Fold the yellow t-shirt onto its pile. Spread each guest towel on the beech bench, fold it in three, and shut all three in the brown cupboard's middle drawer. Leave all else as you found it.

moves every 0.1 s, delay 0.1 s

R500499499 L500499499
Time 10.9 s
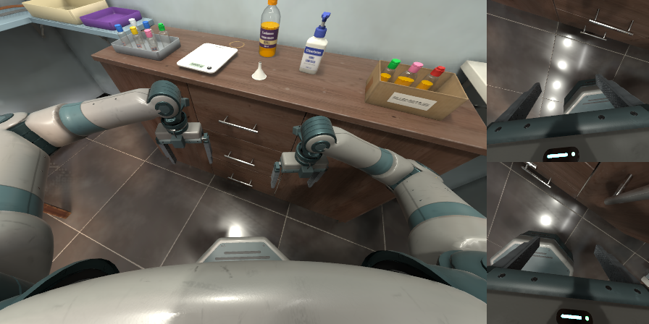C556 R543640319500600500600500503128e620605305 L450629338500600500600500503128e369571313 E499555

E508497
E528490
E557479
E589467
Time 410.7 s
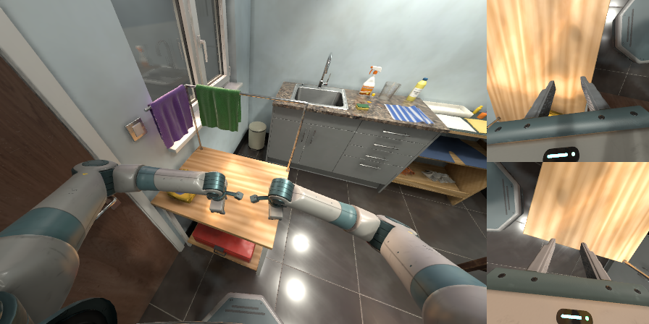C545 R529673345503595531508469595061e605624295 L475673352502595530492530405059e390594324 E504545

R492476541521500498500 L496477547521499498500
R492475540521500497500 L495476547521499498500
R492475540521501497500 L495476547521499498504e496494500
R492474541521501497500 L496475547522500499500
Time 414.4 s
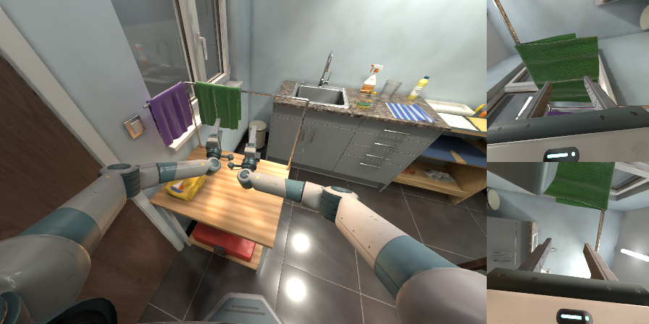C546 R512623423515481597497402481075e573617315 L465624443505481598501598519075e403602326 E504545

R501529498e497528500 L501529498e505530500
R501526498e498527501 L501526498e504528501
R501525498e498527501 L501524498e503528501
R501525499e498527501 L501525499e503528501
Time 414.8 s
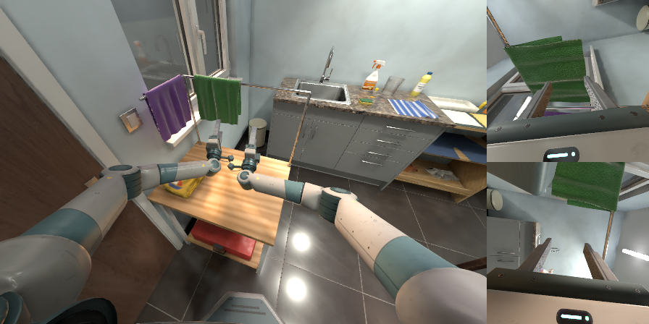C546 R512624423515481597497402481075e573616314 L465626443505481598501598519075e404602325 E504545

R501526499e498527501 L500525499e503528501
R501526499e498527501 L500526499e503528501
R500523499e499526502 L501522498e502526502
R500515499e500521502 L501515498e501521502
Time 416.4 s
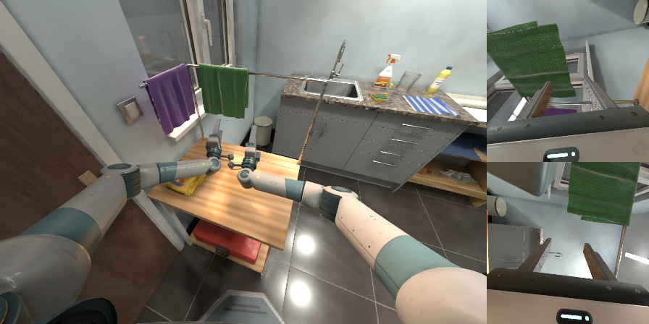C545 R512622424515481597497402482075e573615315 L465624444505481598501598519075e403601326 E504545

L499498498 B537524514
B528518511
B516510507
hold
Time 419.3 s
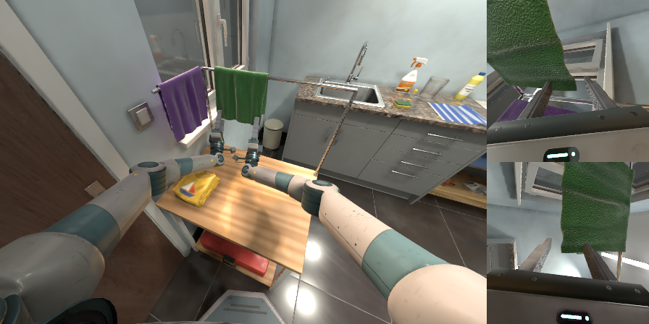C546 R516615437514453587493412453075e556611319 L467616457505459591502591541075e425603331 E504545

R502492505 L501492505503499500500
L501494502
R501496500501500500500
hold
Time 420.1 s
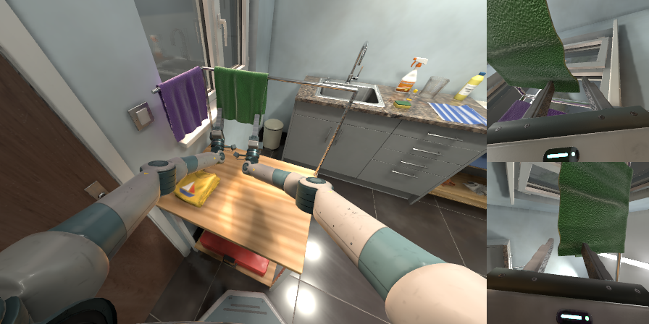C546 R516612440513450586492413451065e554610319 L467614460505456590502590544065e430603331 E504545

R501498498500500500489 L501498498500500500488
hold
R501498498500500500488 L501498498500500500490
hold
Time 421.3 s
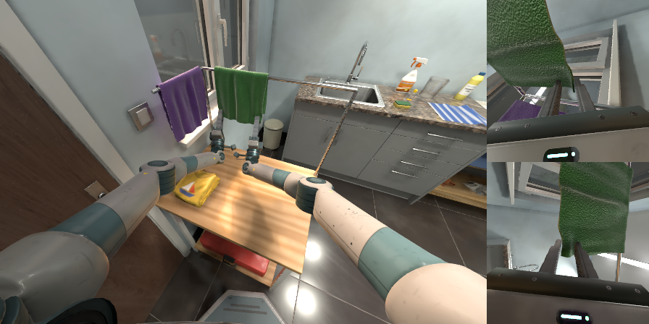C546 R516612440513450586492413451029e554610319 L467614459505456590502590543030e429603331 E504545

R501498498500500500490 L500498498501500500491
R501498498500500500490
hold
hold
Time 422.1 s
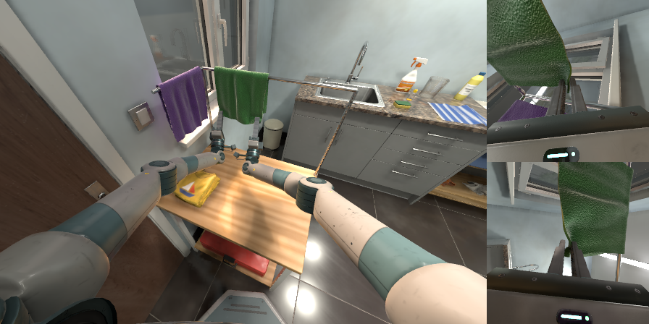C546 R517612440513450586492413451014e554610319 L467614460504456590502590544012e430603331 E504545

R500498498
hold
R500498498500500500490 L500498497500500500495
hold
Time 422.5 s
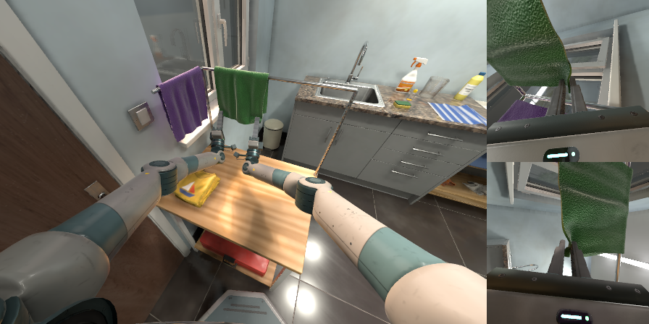C546 R516612440513450585492414450014e553610319 L467614460504456590502590544012e431603331 E504545

R501498498500500500496
hold
R501498498500500500494 L501498498500500500495
R501498498500500500494
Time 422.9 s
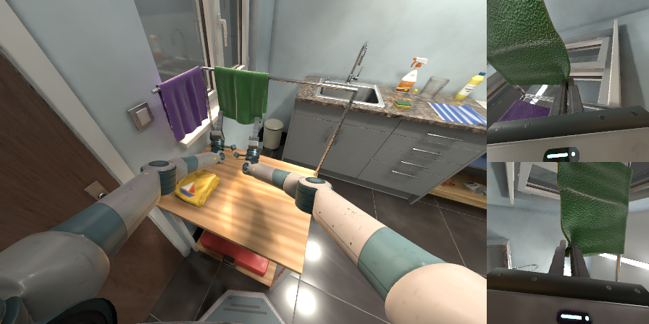C546 R516612440513450585492414450012e553610319 L467614459504456590503590544003e430603331 E504545

R501498498500500500495
hold
hold
hold
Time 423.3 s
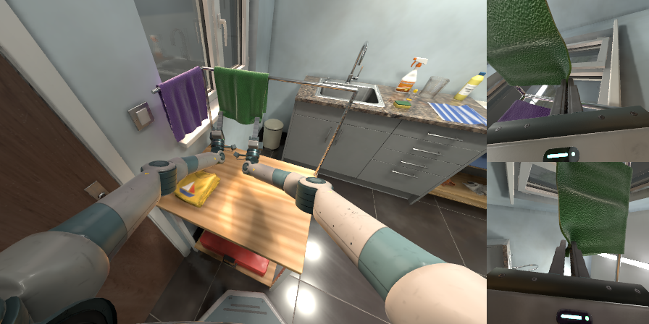C546 R516612440513450585492413451011e554610320 L467614460504456590503590544003e430603331 E504545

hold
hold
hold
hold
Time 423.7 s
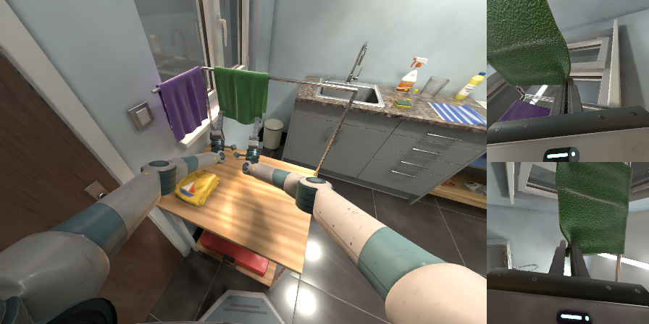C546 R516612440513450585492413451011e554610319 L467614460504456590503590544003e430603331 E504545

R501498497 L500497496
hold
hold
hold
hold
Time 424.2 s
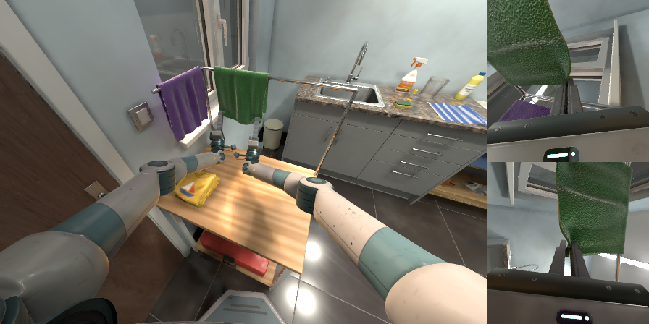C546 R516612440513450585492413451011e554610320 L467614459504456590503590544003e429603331 E504545

R502497497499500501500 L501496496499500501500
R503496495497500501500 L501495494497501501500
R504494492494500501500 L501492490495501501500
R505491489492500501500 L502490487494502501500
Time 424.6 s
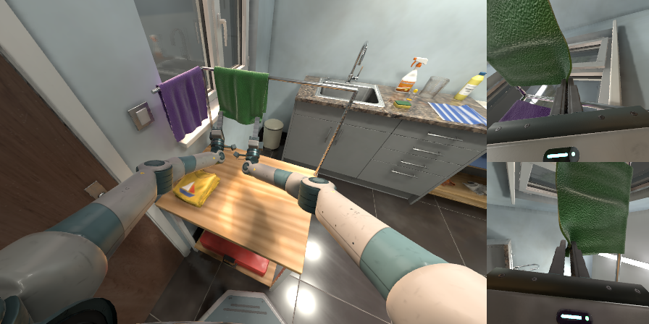C546 R517612439514452586492412452011e556610319 L467613458505458590502591542003e427602331 E504545

R505489486491500502500 L503488484493502501500
R506488485490500502500 L503487482492502501500
R507488484489500502500e535495499 L503486481491502501500e465485498
R507488483489499502500 L503485481491502501500
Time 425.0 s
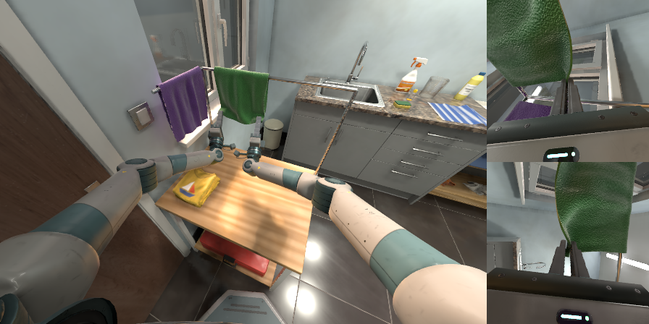C546 R519609435515463592494407464011e570610319 L468610453507467594502594533003e412599330 E504545

R507487483489499502500 L504485480490503501500
R507488484489499502500 L504486481490503501500
R506489486490500502500 L503487482491502501500
R505490487491500501500 L503489484493502501500
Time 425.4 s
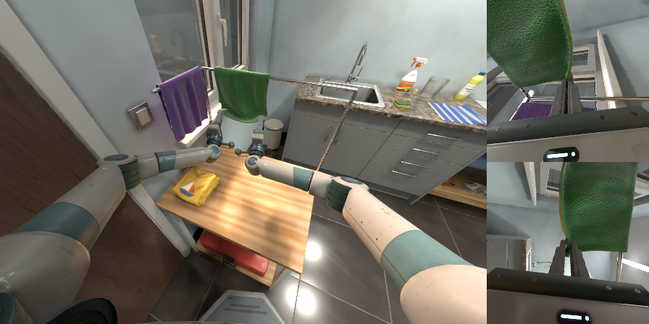C546 R521605430515475596497403476011e580608318 L469606448509477597502597523003e402593329 E504545

R504492489493500501500 L502491488494502501500
R504494492495500501500 L502494491
R503496495497500501500 L501495494497501500500
hold
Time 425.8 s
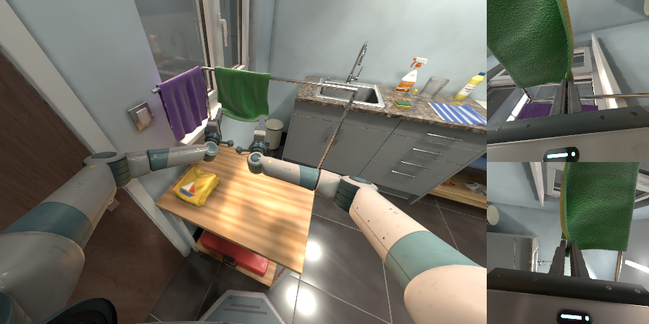C546 R522604428515482597498402482011e583607318 L469604445511482598502598518003e398591328 E504545

hold
hold
hold
hold
hold
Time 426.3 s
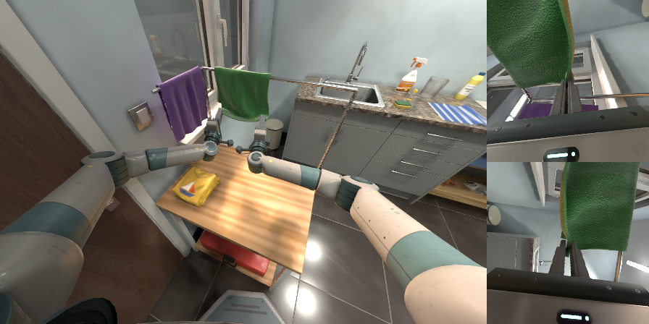C546 R522604428515483597498402483011e584607318 L469603445511483598502599517003e397590328 E504545

L501499499
L501499500
hold
hold
hold
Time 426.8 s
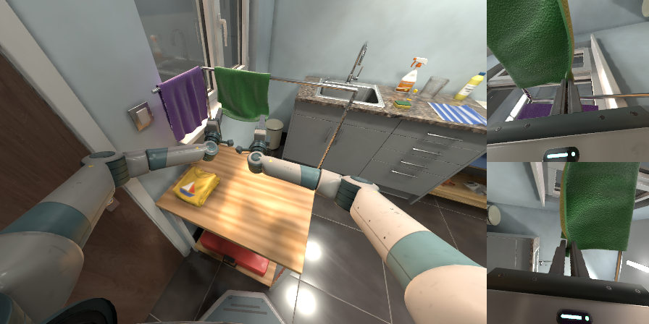C546 R522604428515483597498402483011e584607318 L469604445511483598502599517003e397590328 E504545

hold
B497502496
B488506486
B475512471
B463519457
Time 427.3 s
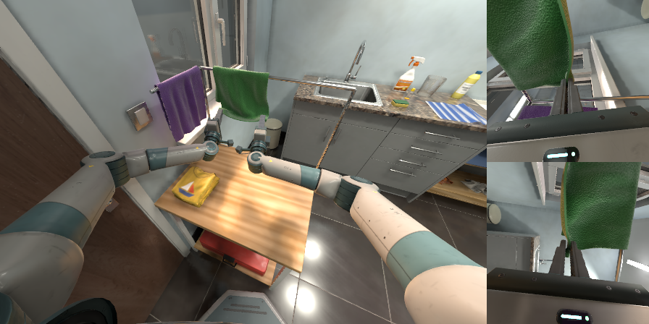C546 R522604427515483597498401483011e584606313 L469604444511483598502599517003e397590326 E504545

B454525447
B449528441
B447529438
B450527440
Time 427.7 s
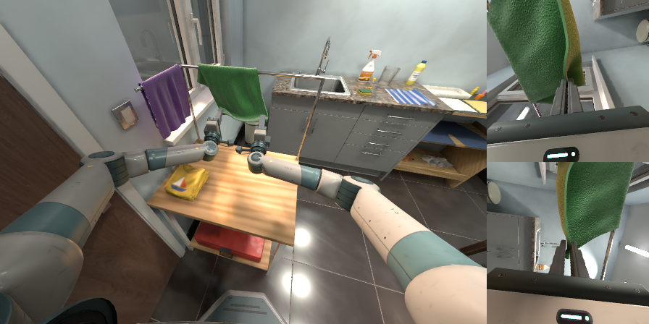C545 R522603427515482597498402482011e585607314 L469603445511482598502598517003e398590328 E504545

B456524446
B464519457
B475513470
B488506485
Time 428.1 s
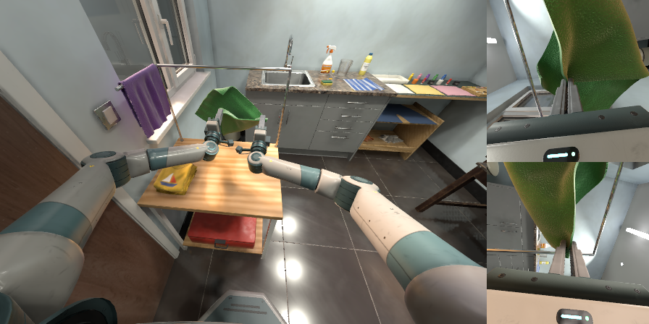C545 R522603428515483597498402483011e584607318 L469603446511483598502598517003e398591329 E504545

hold
R502501501500501500495
R502499499500501500495
hold
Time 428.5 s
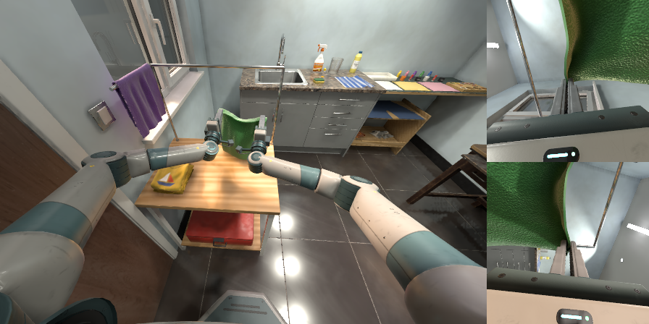C546 R522604428516483597498401483004e584607318 L469604445511483598502599517003e397590328 E504545

hold
hold
R501500499500500500490
R501500500
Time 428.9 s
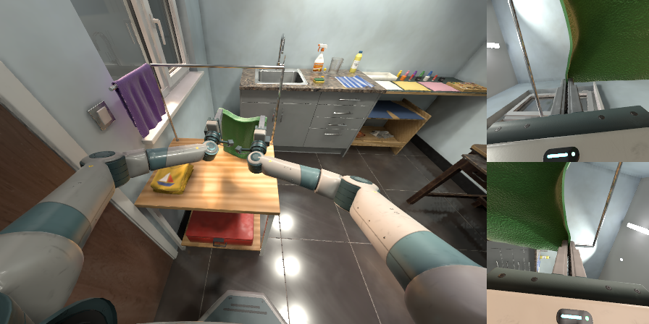C545 R522603428516483597498402483004e584607318 L469603445511483598502599517003e397590329 E504545

hold
hold
hold
hold
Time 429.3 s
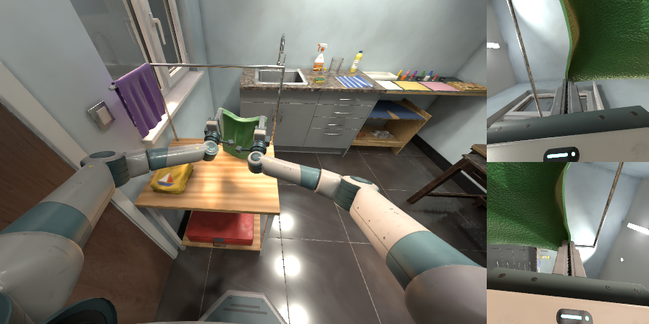C546 R522604427516483597498401483003e584607318 L469604445511483598502599517003e397590328 E504545

hold
hold
hold
hold
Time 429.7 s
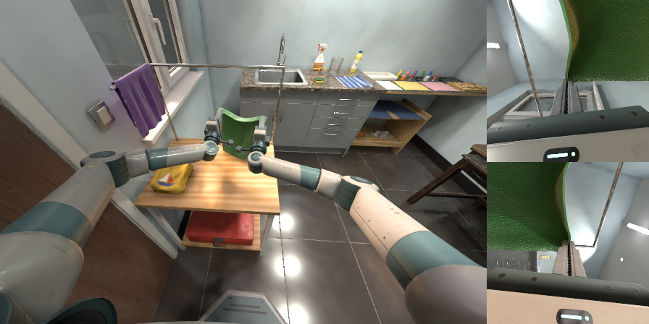C546 R522604428516483597498401483003e584607318 L469604445511483598502599517003e397590328 E504545

hold
hold
hold
R501498499 L500497499
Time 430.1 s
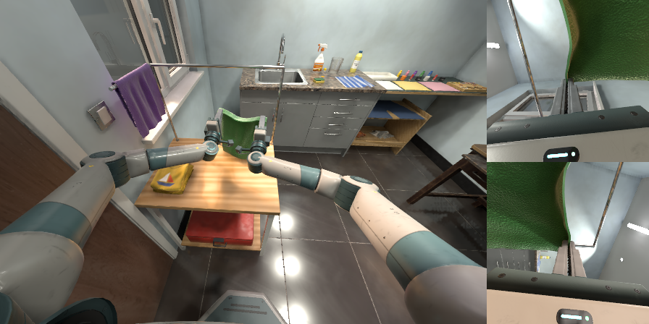C546 R522604427516483597498401483003e584607318 L469604445511483598502599517003e397590328 E504545

R501493499e498494501 L500493499e503495501
R501485499e498486501 L500485499e503487501
R501475498e498478501 L501475498e503479501
R501468498e499472501 L501467498e502473501
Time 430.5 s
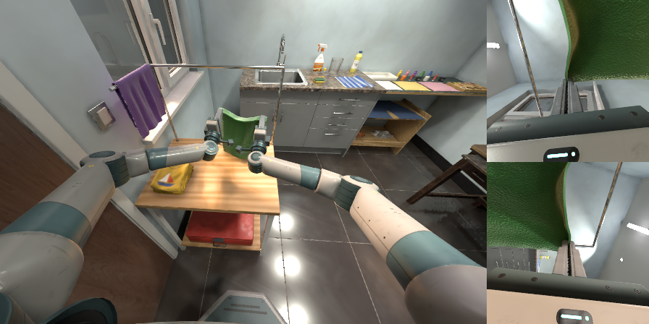C546 R522603428516483597498401483003e584605318 L469603445511483598502599517003e397589328 E504545

R501464498e499470501 L501464498e502470501
R501466498e498469501 L501466498e502470501
R500468499e498470501 L501468499e503470501
R501469499e498470501 L500469499e503471501
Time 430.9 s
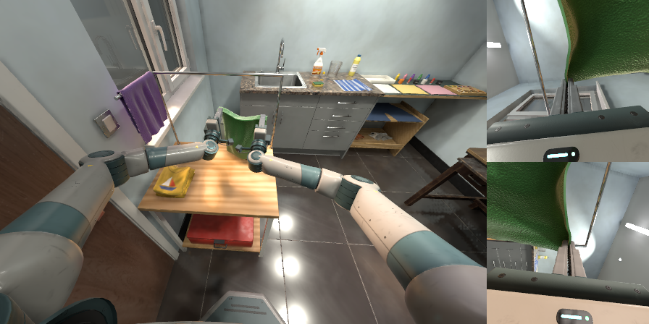C546 R522602427516483597498401483003e584605318 L469602445511483598502599517003e397588328 E504545

R501469499e498471501 L500469499e503471501
R501469498e498471501 L501469498e503472501
R501471498e498472501 L501470498e503473501
R501474498e497473500 L501473498e504475501
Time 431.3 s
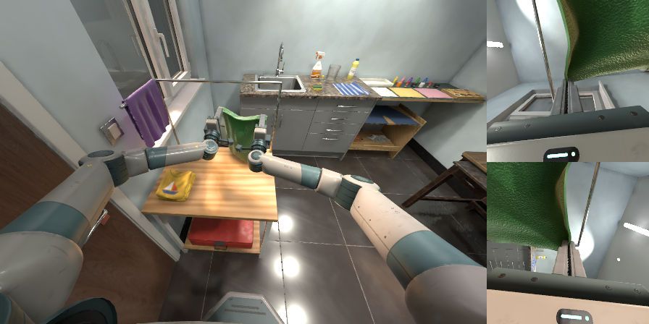C546 R522602427516483597498401483003e584605318 L469602445511483598502599517003e397588328 E504545

R501480499e496476499 L500480499e505478501
R500488499 L501488499
hold
hold
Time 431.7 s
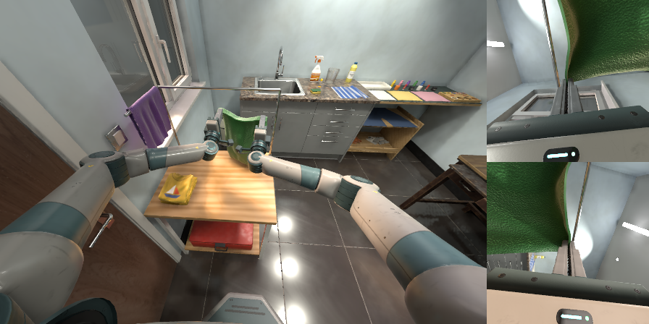C545 R522603428516483597498401483003e584607318 L469603445511483598502599517003e397590328 E504545

hold
hold
hold
hold
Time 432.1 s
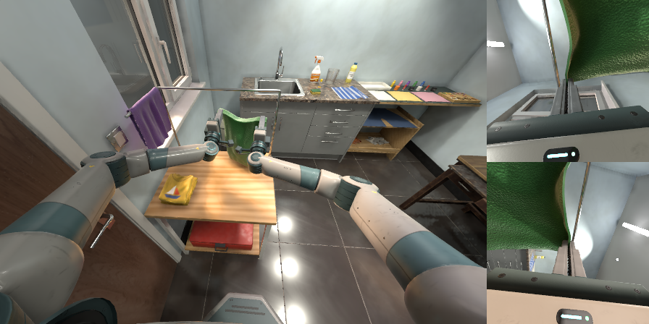C546 R522604427516483597498401483003e584607318 L469604445511483598502599517003e397590328 E504545

L500498498
hold
hold
hold
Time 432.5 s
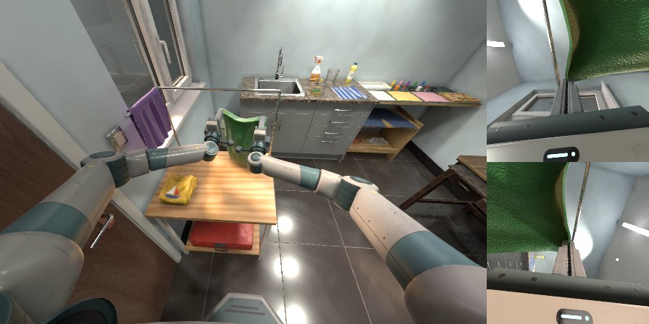C546 R522604427516483597498401483003e584607318 L469604445511483598502599517003e397590328 E504545

hold
hold
hold
hold
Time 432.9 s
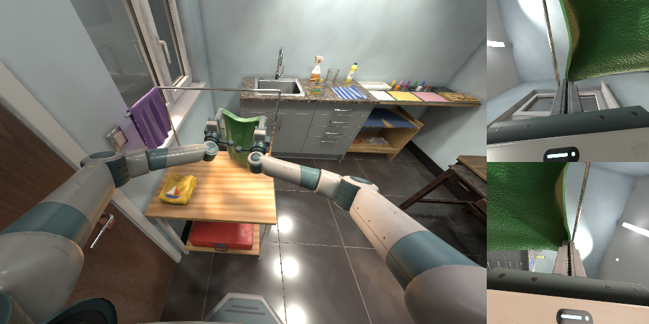C546 R522604427516483597498401483003e584607318 L469604445511483598502599517003e397590328 E504545

hold
hold
hold
hold
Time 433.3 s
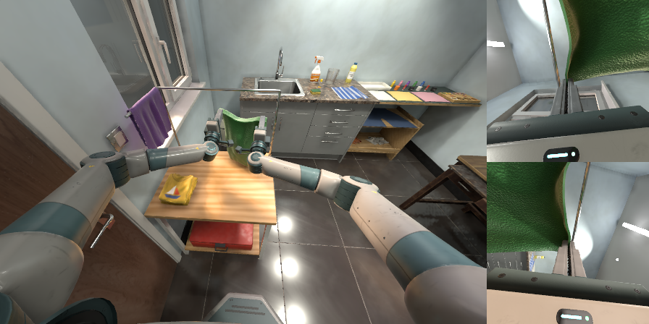C546 R522604427516483597498401483003e584607318 L469604445511483598502599517003e397590328 E504545

hold
hold
R502498497498500500500 L501497496498500500500
R502497496495499500500 L501496494495500500500
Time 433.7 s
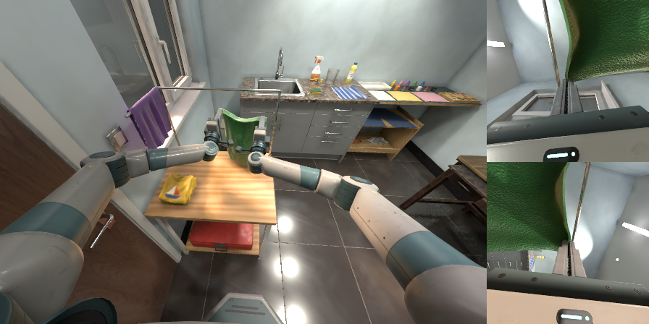C546 R522604427516483597498401483003e584607318 L469604445511483598502599517003e397590328 E504545

R504495494492499501500 L502494490492500501500
R505494492489499502500 L502493487489499501500
R507493490486499502500 L503493484486499501500
R507492489484499502500 L504493482483499501500
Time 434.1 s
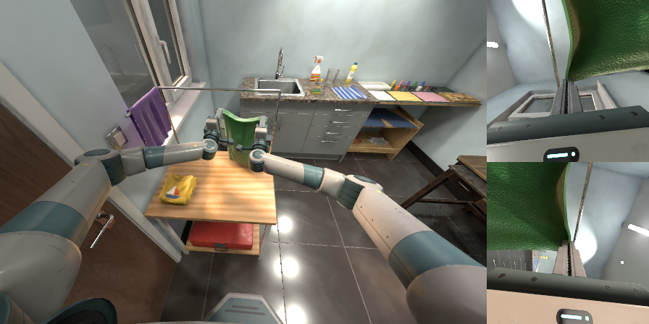C546 R523603426515492599499400492003e588605318 L469603442511492599501600508003e394586328 E504545

R507492489483499502500 L504492481482500502500
R507492489482499502500 L503492480482500502500
R506492488482498502500 L504493479482500502500
R506492487482498502500e511477507 L503493479482499502500e496466506
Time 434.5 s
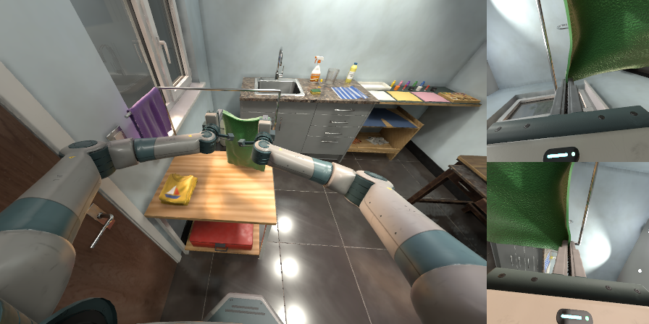C546 R525601423514510599501401510003e592600319 L470600437510510599499599490003e390577329 E504545

R507492487482498502500 L503493478481499502500
R507492487481498502500 L503492478481499502500
R506492486481499502500 L504492478481499502500
R506491486481499502500 L504492478481499502500
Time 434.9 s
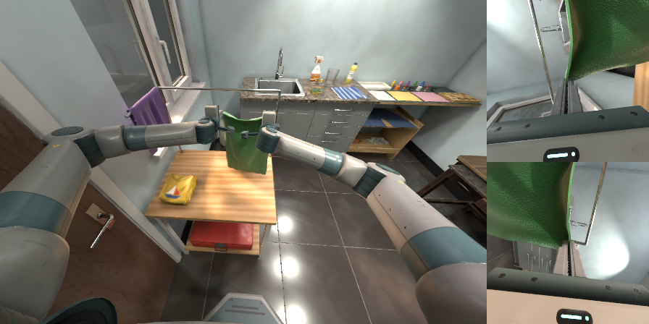C546 R527599419511530595502404529003e596592321 L471599430509530595498596471003e388567330 E504545

R506492486482499502500 L503492477481499501500
R506491486482498502500 L503492477481500501500
R507492485482498502500 L503491477482500502500
R507491485482498502500 L503491477482500502500
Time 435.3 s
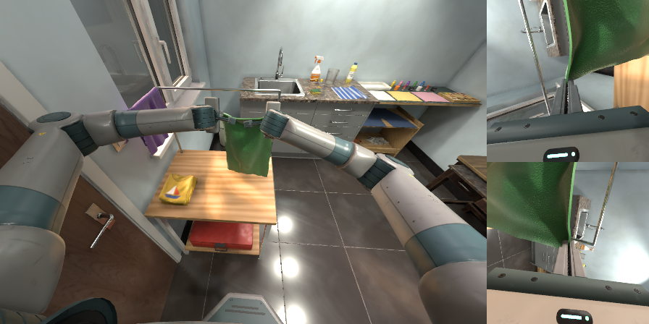C546 R529596415509548587504412548003e597586323 L472596424508548587497588452003e389558331 E504545

R507491485482499502500 L503491477482499502500
R506491485482499502500 L503491477482499502500
R505491486483499502500 L503491478483499501500
R504492487485499502500 L503492480485499501500e508479503
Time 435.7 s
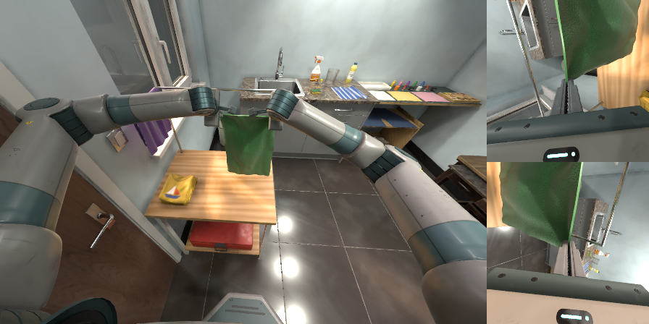C546 R530594412507562578504421562003e598581324 L472594418506562578496578438003e390552332 E504545

R504494489488499502500 L502494484488500501500
R503495491491499501500 L502495488491500501500
L501497492
hold
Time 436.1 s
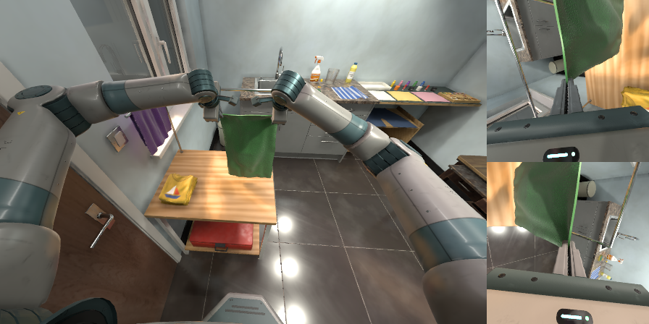C546 R532592408505573568505432573003e597576326 L473592413505573568495568427003e392545332 E504545

hold
hold
hold
hold
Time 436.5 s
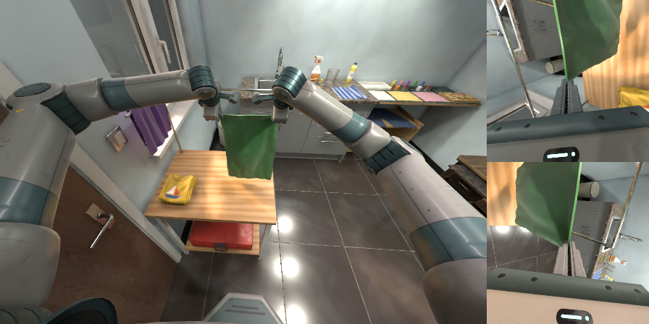C546 R532592408505574567505433574003e597576326 L473592412505574567495567426003e392545332 E504545

hold
hold
hold
B504500500
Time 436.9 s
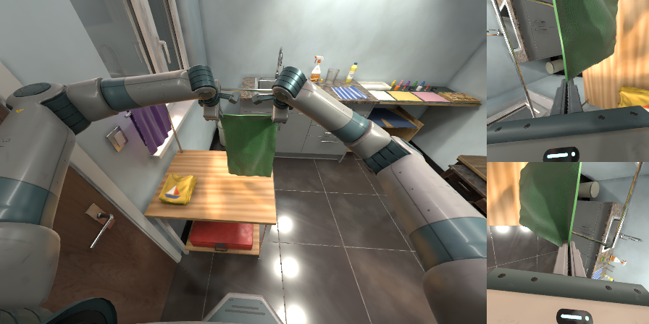C546 R532592408505574567505433574003e597576326 L473592412505574567495567426003e392545332 E504545

B512500500
B521500501
B529500501
B536500501
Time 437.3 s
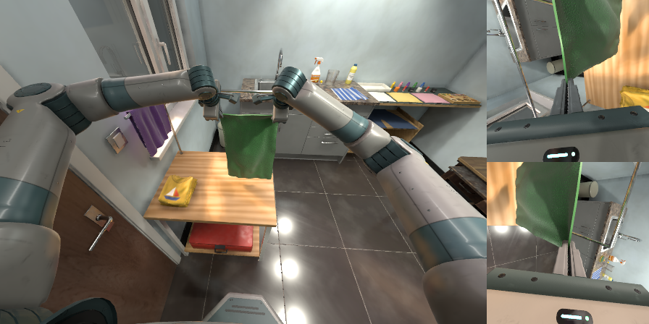C545 R532592409505574567505432574003e597576329 L473592413505574567495567426003e392545336 E504545

B541500500
B544500501
B546500501
B546500501
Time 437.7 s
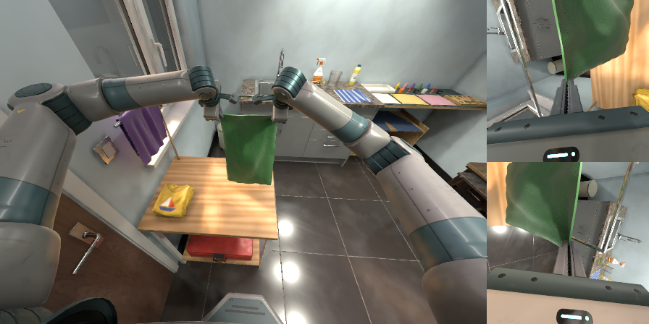C546 R532592408505574567505433574003e597576325 L473592412505574567495567426003e392545332 E504545

B545500501
B542500501
B537500500
B530500500
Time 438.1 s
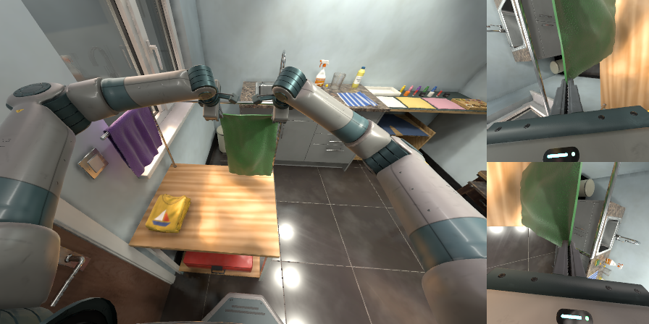C546 R532592408505574567505433574003e597576325 L473592412505574567495567426003e392545332 E504545

B523500501
B514500501
B506500500
hold
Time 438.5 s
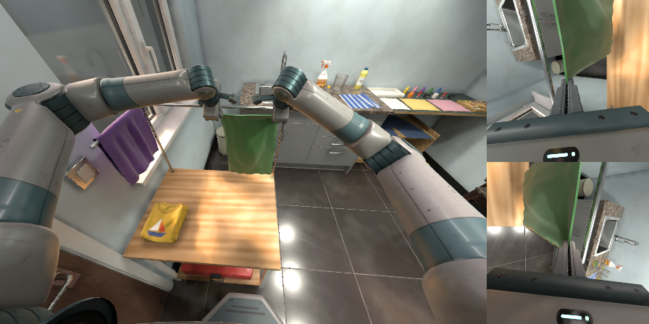C546 R532592407505574567505433574003e597576324 L473592411505574567495567426003e391545331 E504545

hold
hold
hold
hold
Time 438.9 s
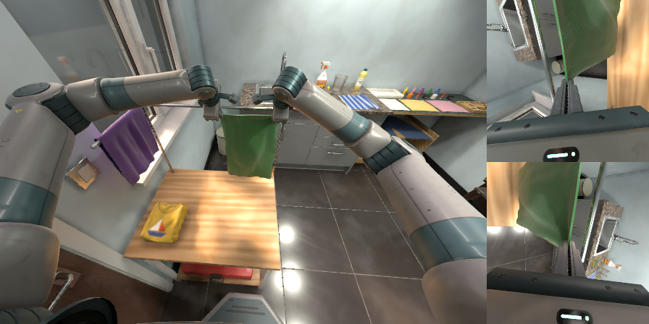C545 R532592408505574567505433574003e597576326 L473592412505574567495567426003e392545333 E504545

hold
hold
hold
hold
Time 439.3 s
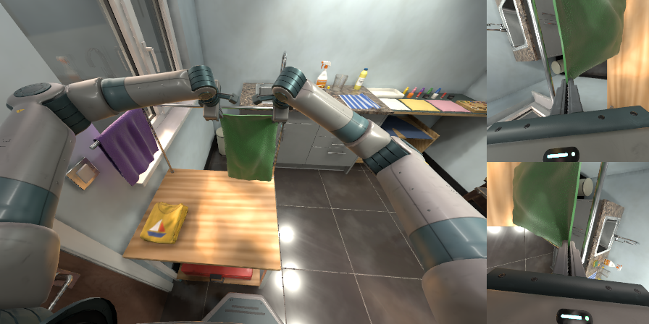C546 R532592408505574567505433574003e597576325 L473592412505574567495567426003e392545332 E504545

hold
hold
hold
hold
